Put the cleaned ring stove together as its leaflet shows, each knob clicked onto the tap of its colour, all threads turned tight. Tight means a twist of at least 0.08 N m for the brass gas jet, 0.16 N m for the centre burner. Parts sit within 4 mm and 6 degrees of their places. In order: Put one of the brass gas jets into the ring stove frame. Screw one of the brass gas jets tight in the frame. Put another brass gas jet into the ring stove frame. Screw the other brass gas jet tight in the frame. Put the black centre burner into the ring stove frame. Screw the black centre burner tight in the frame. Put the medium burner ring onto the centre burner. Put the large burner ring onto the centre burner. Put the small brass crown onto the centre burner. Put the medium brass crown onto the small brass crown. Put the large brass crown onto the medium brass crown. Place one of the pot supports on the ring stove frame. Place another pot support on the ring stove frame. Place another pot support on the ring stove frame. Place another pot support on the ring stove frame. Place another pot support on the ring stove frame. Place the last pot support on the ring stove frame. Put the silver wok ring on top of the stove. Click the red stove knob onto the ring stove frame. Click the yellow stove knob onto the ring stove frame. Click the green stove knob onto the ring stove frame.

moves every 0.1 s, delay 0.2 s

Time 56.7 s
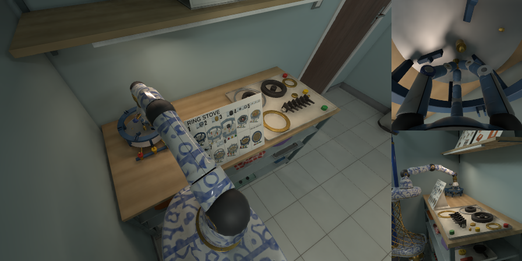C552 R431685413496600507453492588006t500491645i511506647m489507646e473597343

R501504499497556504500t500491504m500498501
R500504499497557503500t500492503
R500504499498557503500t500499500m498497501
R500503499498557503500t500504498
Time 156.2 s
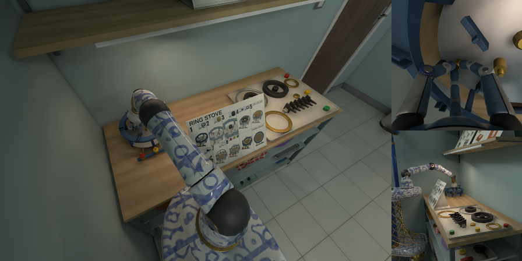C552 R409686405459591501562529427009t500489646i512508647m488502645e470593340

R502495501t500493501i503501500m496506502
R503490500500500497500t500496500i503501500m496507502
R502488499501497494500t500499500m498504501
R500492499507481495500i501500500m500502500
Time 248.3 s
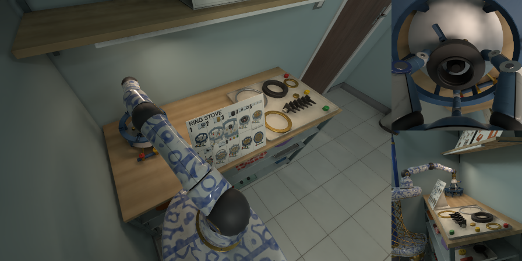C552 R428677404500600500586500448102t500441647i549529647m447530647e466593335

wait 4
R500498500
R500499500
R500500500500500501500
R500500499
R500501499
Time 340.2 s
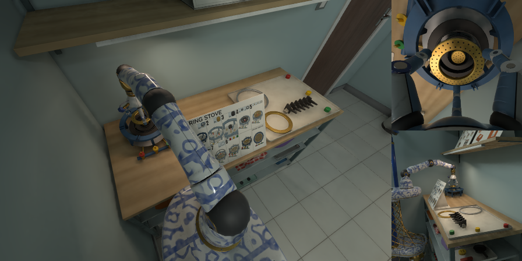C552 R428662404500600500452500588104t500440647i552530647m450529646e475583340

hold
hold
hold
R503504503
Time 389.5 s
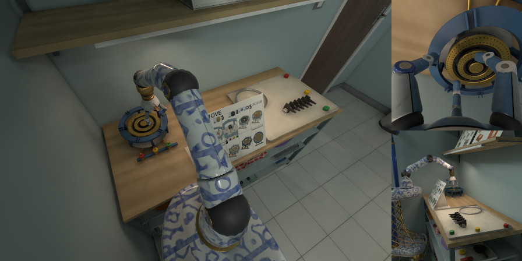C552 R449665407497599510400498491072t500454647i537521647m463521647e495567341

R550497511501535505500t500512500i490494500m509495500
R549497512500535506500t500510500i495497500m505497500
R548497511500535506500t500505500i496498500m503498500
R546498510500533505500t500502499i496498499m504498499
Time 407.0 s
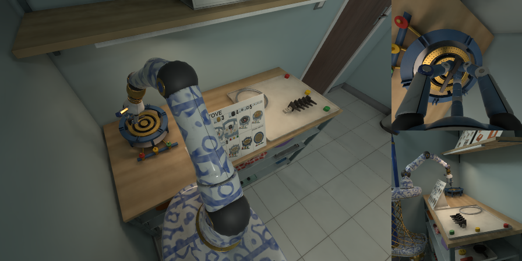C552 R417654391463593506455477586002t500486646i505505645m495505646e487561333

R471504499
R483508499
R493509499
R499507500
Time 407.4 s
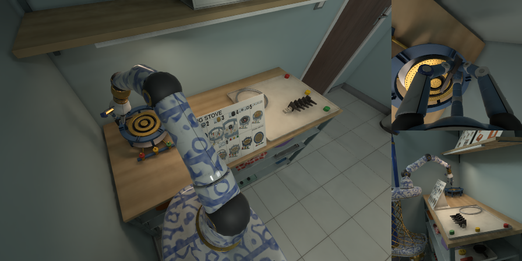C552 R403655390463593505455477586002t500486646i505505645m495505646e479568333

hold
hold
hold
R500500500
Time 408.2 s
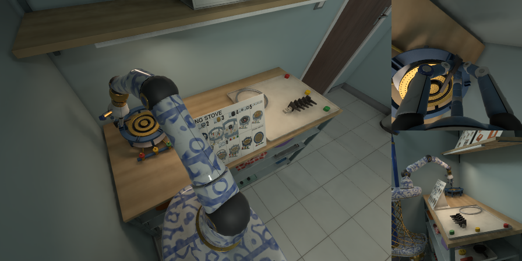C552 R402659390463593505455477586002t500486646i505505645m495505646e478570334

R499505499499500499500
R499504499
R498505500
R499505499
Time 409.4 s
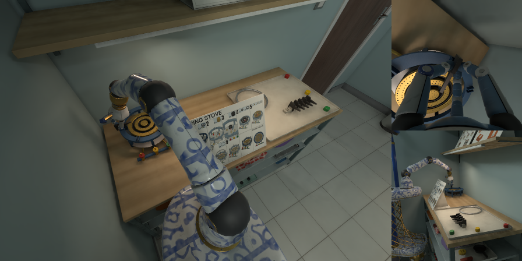C552 R401664390464593504454478586002t500486646i505505645m495505646e476573335

hold
hold
hold
hold
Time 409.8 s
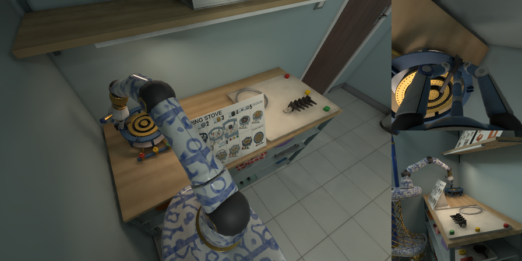C552 R401664390464593504454479586002t500486646i505505645m495505646e476573335

hold
R501500498499499499500
R502500497
R502500496
R502499497499500500500
R501500498497500498500
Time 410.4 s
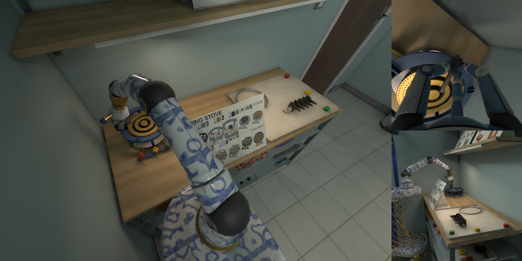C552 R401664389465594503454480586002t500486646i505505645m495505646e477573335

R500501499494500497500i479486483
R499502501491500495500
R498504503489499494500
R497505503489499494500
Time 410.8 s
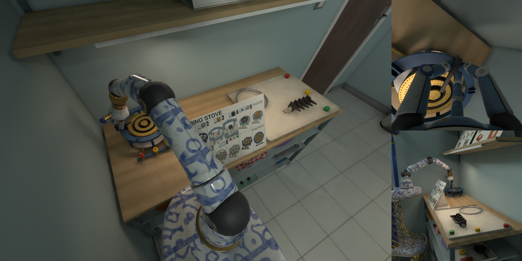C552 R401664389467594499453485587003t500487646i505505645m495506646e475578336

R497505504489500495500
R499505502491500496500
R500505501
R500503500499500499500
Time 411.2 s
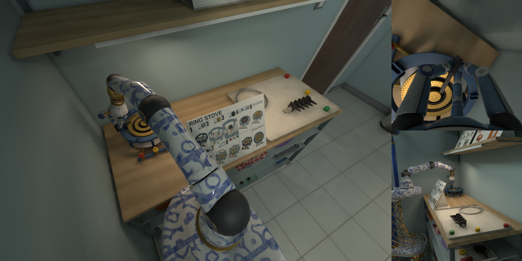C552 R400666390475595484452502588003t500487646i505505645m495505646e470598340

hold
hold
hold
Rt500510495i489492492m511492492
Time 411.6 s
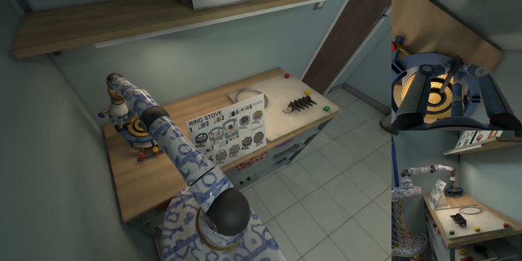C552 R400667390476595482452504588003t500487646i505505645m495505646e469602340

Rt500501500i499500500m501500500
R500499499t500499500i501500500m499500500
Rt500499500i501501500m499501500
R500499500t500498499i502500499m499500499
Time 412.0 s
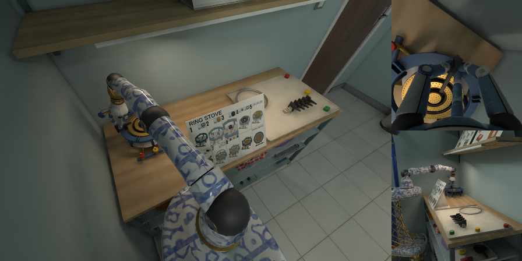C552 R400667390476595482452505588006t500485647i506506646m493507647e469602340

R500497500t500498499i502501499m498500499
R500493500t500491499i511504500m490504499
R500489500t500490500i515506501m486505500
R500485500t500494500i511504501m489504500
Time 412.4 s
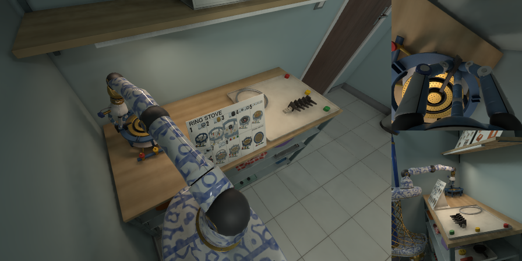C552 R400666390476595482452505588012t500482646i509508645m491508646e469601340

R500483500t500499501m494502501
R500488500
R500494500
Rt500501500
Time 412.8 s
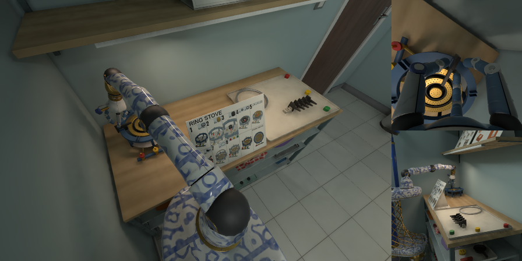C552 R400660390476595482452504588031t500476647i520512646m480512646e469601340

hold
R501500500
hold
hold
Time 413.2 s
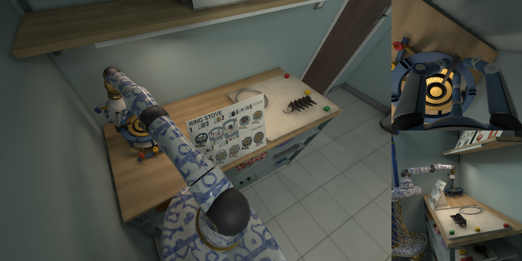C552 R400660390476595482452505588031t500477647i520512646m480512647e469601340

R509495501t500497500i502501501m498501500
R519490502i503502501m497502500
R533491503t500497500i503501500
R543497505
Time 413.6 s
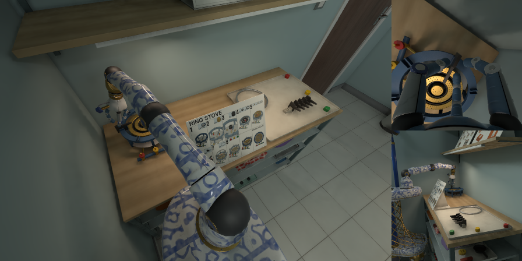C552 R404658391476595482452504588034t500475647i521512647m479512647e472592340

R551501506
R555503506
R557504506
R557504506
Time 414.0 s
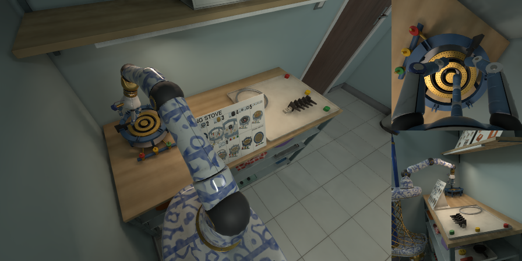C552 R423658393475595483452504588037t500474647i523513646m477514647e485575341

R556504506
R556504506
R556504507
R556504507
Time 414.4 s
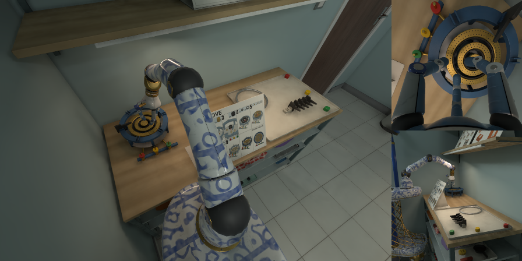C552 R447660396476595483452504588037t500474647i523513646m477514647e498567342

R553504506499500500500
R547504505
R540503505
R533502504
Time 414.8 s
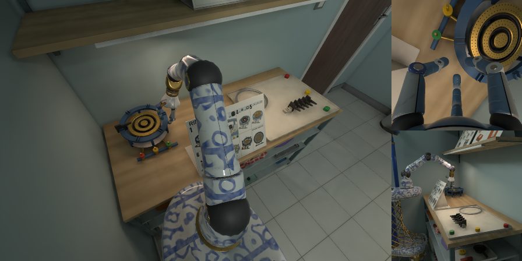C552 R469662399475595482452504588037t500474647i523513646m477514647e509564343

R525502503
R517501502
R509501501
hold
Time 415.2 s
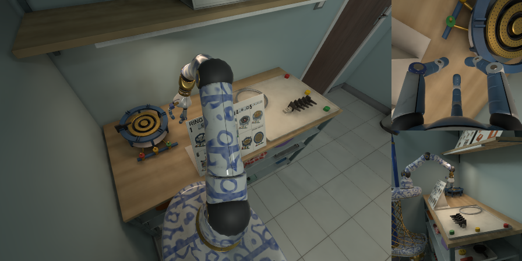C552 R480663400476595482452505588037t500474647i523513646m477514647e514563343

hold
hold
B500498500
B500494500
B499487500
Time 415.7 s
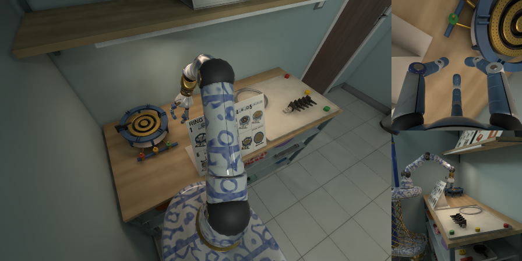C552 R481663400476595482452505588037t500474647i523513646m477514647e515563344

B499479500
B498471500
B498464500
B498459500
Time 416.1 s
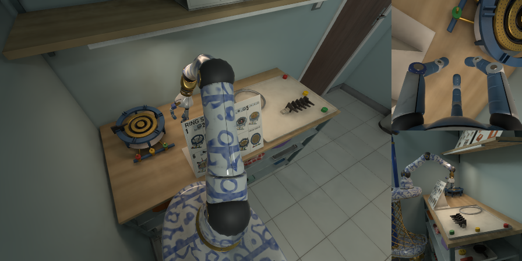C552 R481663400476595482452505588037t500474647i523513646m477514647e515563344

B498454500
B497449500
B497445500
B497443500
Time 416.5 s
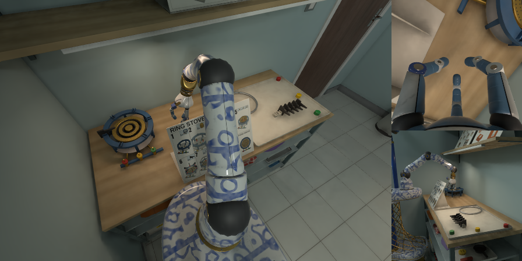C552 R481663400476595482452505588037t500474647i523513646m477514647e515563344

B497441500
B497441500
B497441499
B497442499
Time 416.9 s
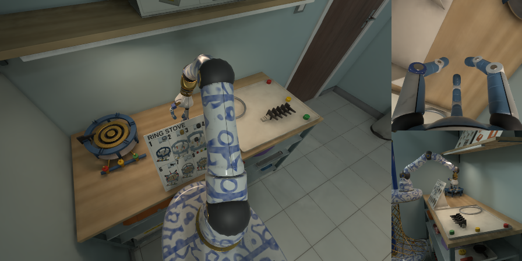C552 R481663400476595482452505588037t500474647i523513646m477514647e514563343

B497445500
B498448500
B498452500
B498457500
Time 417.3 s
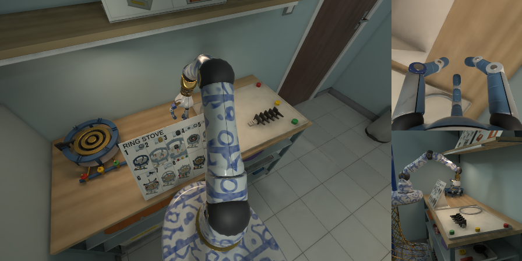C552 R481663400476595482452505588037t500474647i523513646m477514647e514563344

B498462500
B498469500
B499476500
B499484500
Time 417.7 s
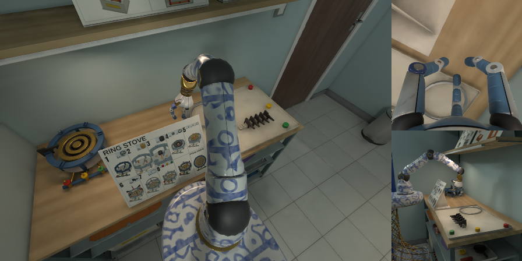C552 R481663400476595482452505588037t500474647i523513646m477514647e514563343

B499492500
hold
hold
hold
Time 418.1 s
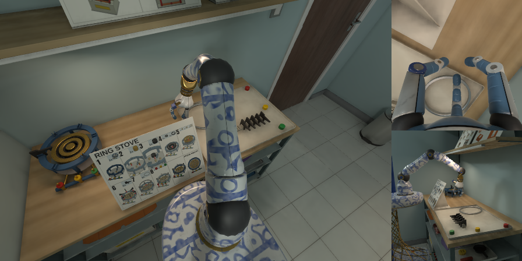C552 R481663400476595482452505588037t500474647i523513646m477514647e514563344

hold
hold
R502500500500501500500
R513500501501506499500
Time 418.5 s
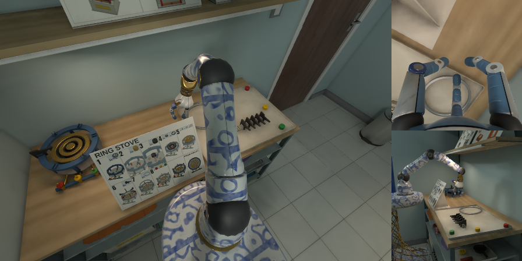C552 R481663400476595482452505588037t500474647i523513646m477514647e514563344

R526501502502513498500
R537501503502519497500
R545502504503522497500
R552502505504525497500
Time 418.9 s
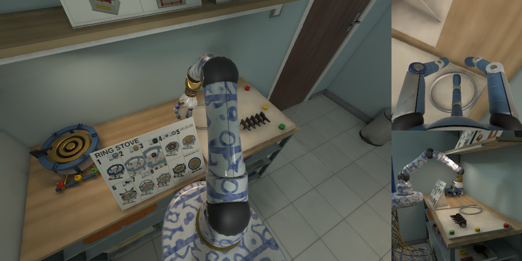C552 R490663402476596488467504594037t500474647i523513646m477514647e518560341

R554502505504528497500
R557502506504529498500
R557503505504529500500
R557503505504529501500
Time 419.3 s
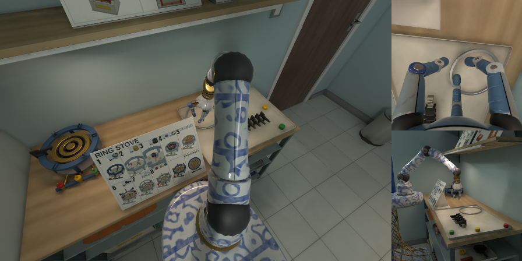C552 R512664404477597502505499600037t500474647i523513646m477514647e525555337

R557503505504529502500
R556503506504528503500
R556503506505528504500
R556503505505528505500
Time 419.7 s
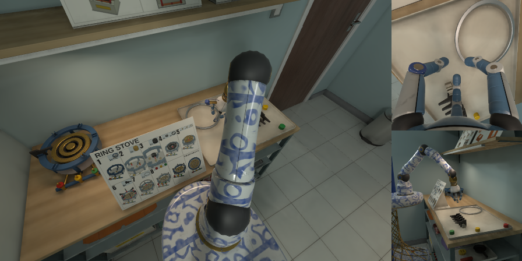C552 R536666407477596517545495589037t500474647i523513646m477514647e535554335

R556503505505528506500
R553504505504526507500
R549505505504523507500
R541507504504519506500
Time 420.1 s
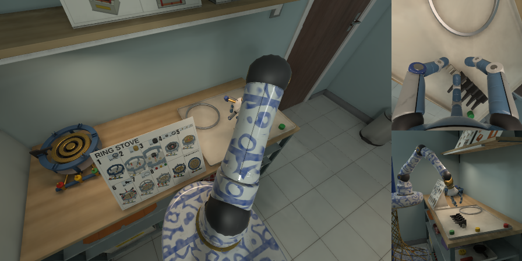C552 R559667410479592532577496564037t500474647i523513646m477514647e546557334

R531509503504516505500
R519511502502510503500
R508511501501505501500
R501508500
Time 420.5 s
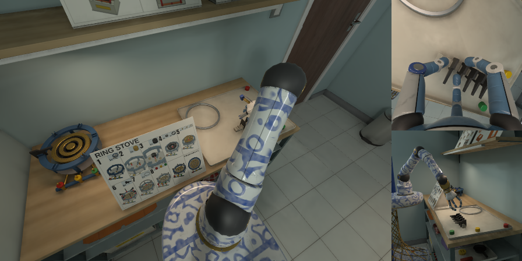C552 R572671412480589540589500545037t500474647i523513646m477514647e554561334

R500503500
hold
hold
hold
R500506500
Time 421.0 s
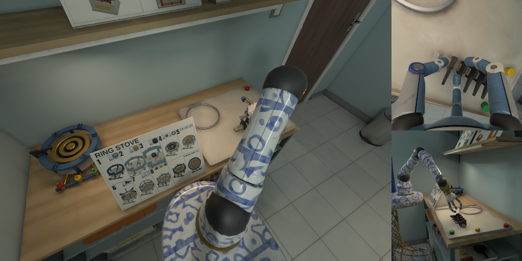C552 R573673412480589541590500544037t500474647i523513646m477514647e555562334

R501514500
R502519500
R501520500
R500517500
R500513500
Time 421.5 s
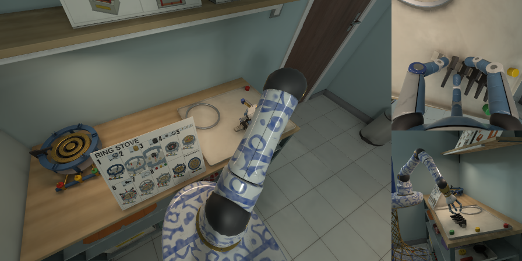C552 R574678412480589541590500544037t500474647i523513646m477514647e558566336

R500507500
hold
hold
R501500500t500504500i498499500m503498500
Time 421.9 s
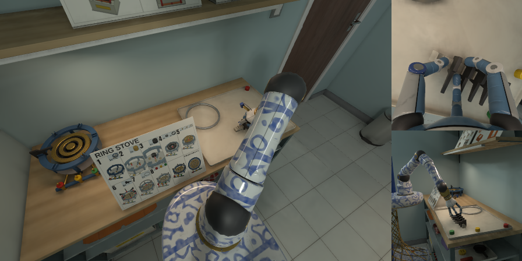C552 R573683412480589541590500544037t500474647i523513646m477514647e559569337

R501501500t500506500i496498500m505497500
hold
R500501500t500506500i496498500m505497500
Rt500506500i496498500m505497500
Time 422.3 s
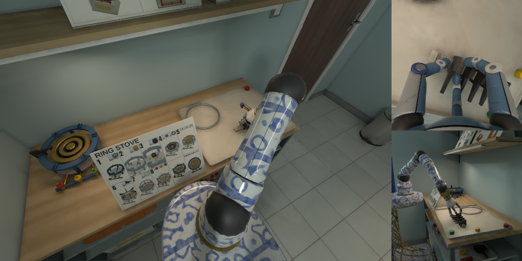C552 R574683412480589541590500544029t500479647i521511646m480511647e559569337

R500501500t500506500i496498500m505497500
R500501499t500506500i496498500m505497500
R500502499t500506500i496498500m505497500
Rt500506500i496498500m505497500
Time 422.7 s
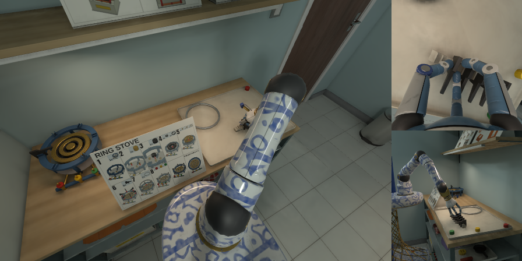C552 R574684412480589541590500544017t500485647i516509647m486508647e560569337

R500501500t500500499i496498500m500500499
Ri495497500
Ri495497500
Ri495497499
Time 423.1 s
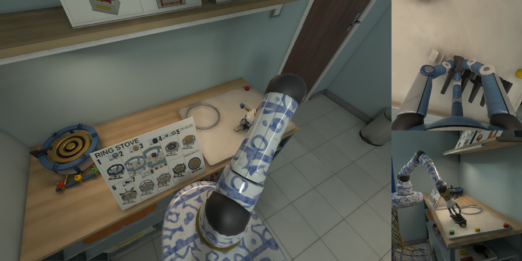C552 R574684412480589541590500544013t500486647i512508647m488508647e560569337

Rt500505498i496497497m504497498
Rt500513494i488492492m513492493
Rt500519490i482488486m521488487
Rt500520488i481486485m519488486
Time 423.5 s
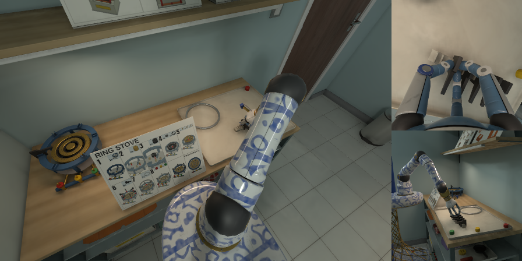C552 R574684412480589541590500544008t500486647i508506646m490507645e560569337

Rt500520488i484486487m515488489
Rm513488490
Rt500519489i485486488
Ri485485488m513487490
hold
R500497500
